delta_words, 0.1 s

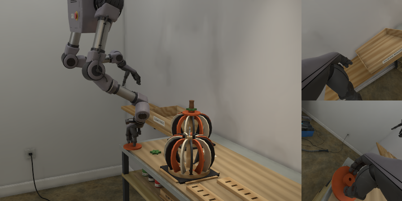R -103 657 1946, 0 100 0, -43 0 90, 42, tips 15 18 124, 23 76 126, 5 76 125, -11 40 66, -27 38 60. L -135 438 2541, 0 100 0, -90 0 -44, 96, tips 15 12 123, 26 -105 124, 5 -106 125, -16 -106 122, -40 -102 103. Base. Camera 697, 0 21 98, 100 0 0

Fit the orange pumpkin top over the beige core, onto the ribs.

R right 1 down 3 open 1t500499500i500500500m500500500r500500500l500500500 L right 0 B500500500
